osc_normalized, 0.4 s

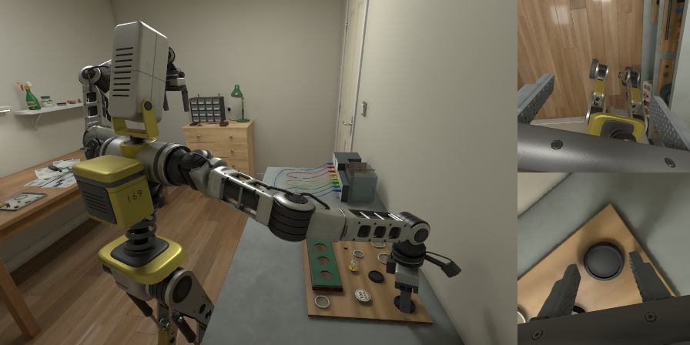R 151 -766 34, 0 -12 -99, -100 5 0, 58. L 368 166 453, 0 0 -100, 0 -100 0, 110. Base. Camera -421 -664 591, 81 45 -39, 47 -88 -4

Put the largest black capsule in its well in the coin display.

[0.000, 0.000, -0.066, 0.000, 0.000, 0.000, -0.05, 0.000, 0.000, 0.000, 0.000, 0.000, 0.000, -1.00, 0.000, 0.000, 0.000]
